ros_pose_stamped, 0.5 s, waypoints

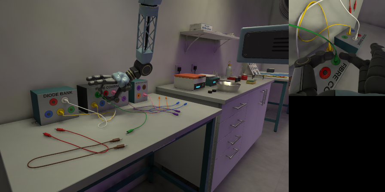R 828 153 107, 45 70 -55, 6 60 80, 14, tips 0 -21 159, 30 107 170, 0 16 161, -30 107 170. Camera 68 702 330, 62 -74 -24, -76 -65 2
pose: {position: {x: 0.8277, y: 0.1535, z: 0.1067}, orientation: {x: 0.130, y: 0.872, z: 0.431, w: 0.194}}
gripper: {position: 0.0137}
thumb: {thumb_x: 0.0000, thumb_y: -0.0208, thumb_z: 0.1586}
index: {index_x: 0.0303, index_y: 0.1069, index_z: 0.1703}
middle: {middle_x: 0.0000, middle_y: 0.0161, middle_z: 0.1607}
ring: {ring_x: -0.0303, ring_y: 0.1072, ring_z: 0.1700}

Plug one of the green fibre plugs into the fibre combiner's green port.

pose: {position: {x: 0.8144, y: 0.1552, z: 0.1052}, orientation: {x: 0.137, y: 0.869, z: 0.429, w: 0.206}}
gripper: {position: 0.0126}
thumb: {thumb_x: 0.0000, thumb_y: -0.0194, thumb_z: 0.1579}
index: {index_x: 0.0303, index_y: 0.1239, index_z: 0.1580}
middle: {middle_x: 0.0000, middle_y: 0.0164, middle_z: 0.1597}
ring: {ring_x: -0.0303, ring_y: 0.1247, ring_z: 0.1568}
